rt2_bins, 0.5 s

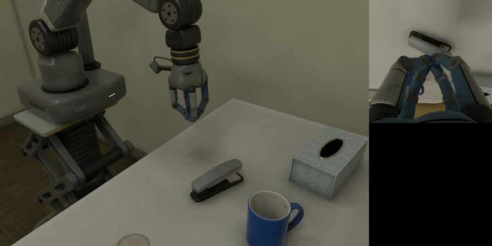R 520 17 189, 9 2 -100, 64 77 7, 2, tips 0 -7 123, 9 0 124, 0 8 124, -9 0 124. Camera 908 -479 528, -55 67 -50, 78 63 -3

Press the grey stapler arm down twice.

0 166 156 88 134 121 64 255 128 128 128 128 128 128 128 128 128 128 128 128
